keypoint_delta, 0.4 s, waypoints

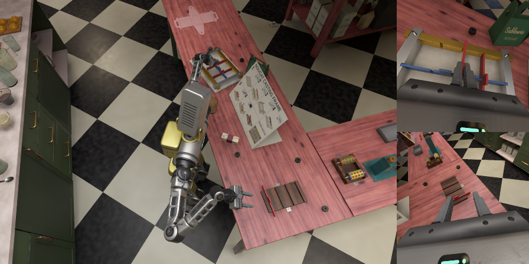R 225 1331 336, 85 53 -4, -4 0 -100, 46. L 102 1509 1506, 68 61 41, 51 0 -86, 5. Base. Camera 2547, -3 87 49, 100 3 0

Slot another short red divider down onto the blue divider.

R500500500 L501504501497499504502499496 B500500500
